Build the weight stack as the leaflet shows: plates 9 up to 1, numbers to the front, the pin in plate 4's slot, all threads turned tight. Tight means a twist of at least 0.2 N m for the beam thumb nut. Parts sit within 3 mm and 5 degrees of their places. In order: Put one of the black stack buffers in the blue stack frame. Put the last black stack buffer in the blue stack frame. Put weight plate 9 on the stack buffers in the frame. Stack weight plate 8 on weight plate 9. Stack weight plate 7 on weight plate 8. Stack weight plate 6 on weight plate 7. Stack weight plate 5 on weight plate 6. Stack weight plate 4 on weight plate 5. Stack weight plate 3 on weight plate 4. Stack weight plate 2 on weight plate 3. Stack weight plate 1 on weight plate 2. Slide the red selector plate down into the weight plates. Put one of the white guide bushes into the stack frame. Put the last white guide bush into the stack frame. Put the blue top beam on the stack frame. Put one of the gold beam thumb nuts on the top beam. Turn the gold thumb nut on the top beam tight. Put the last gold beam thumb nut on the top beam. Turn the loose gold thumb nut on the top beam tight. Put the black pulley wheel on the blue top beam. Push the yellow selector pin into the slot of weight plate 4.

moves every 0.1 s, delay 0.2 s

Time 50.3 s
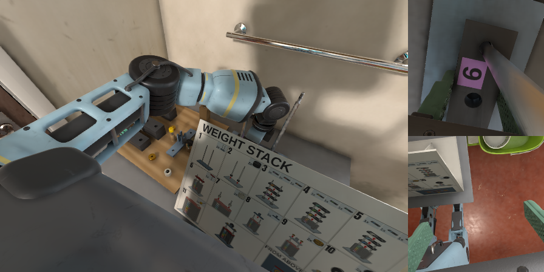C548 R584540237500600501588501453110e629521185 L545620343497600508560496580050e474545326 E527548

hold
hold
L500506500500500500518
hold
hold
hold
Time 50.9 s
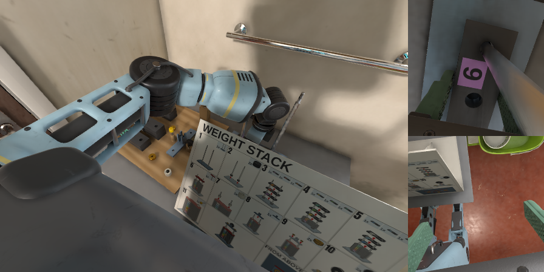C548 R584540237500600501588501453110e629521185 L545622343496600507560496580067e475546326 E527548

L499494500
L500486500
L500471500
L500456500e495475501
L500445500e495466499
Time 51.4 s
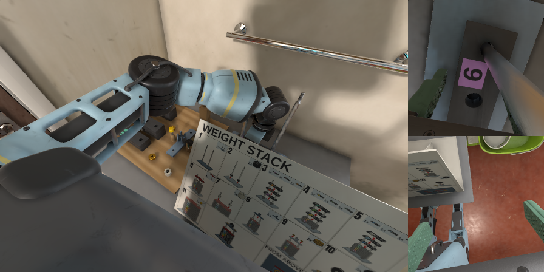C548 R584540237500600501588501453110e629521185 L545618343497600508560496580068e473542327 E527548

L500442499
L500441500
L500441500500500500500
L500440500e500470493
L500441500e503470490
